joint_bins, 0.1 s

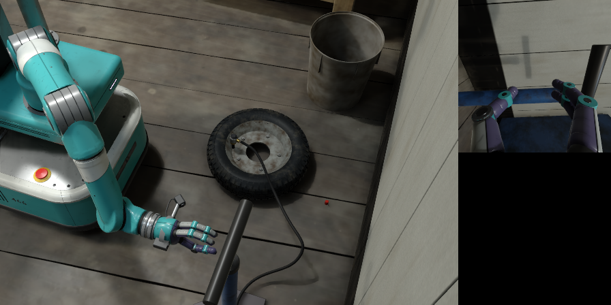R joints 41 68 88 -18 -86 41, 608 -275 414, 100 0 0, 0 0 100, 50, tips 0 -33 122, 10 32 123, -10 32 123. Torso joints 49. Camera 807 -729 1482, -18 54 -82, 95 32 0

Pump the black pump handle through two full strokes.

128 127 128 128 128 128 122 128 128 128 128 128 128 128 128 128 135
